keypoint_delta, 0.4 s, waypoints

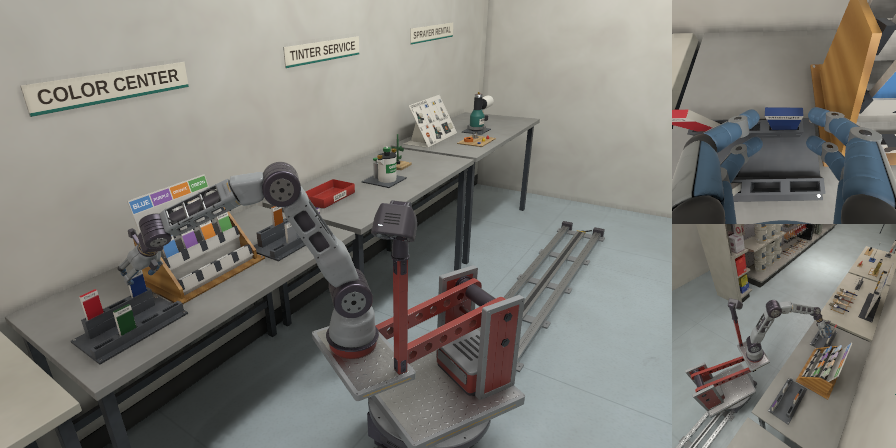R -672 744 1358, -52 74 42, 62 -1 78, 54, tips 18 -35 146, 18 35 147, -18 35 146, -18 -35 146. Base. Camera 903, -2 41 91, 100 6 0

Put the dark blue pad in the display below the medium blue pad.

R491528507499499501500500500t500500500i500500500m500500500r500500500 B500500500
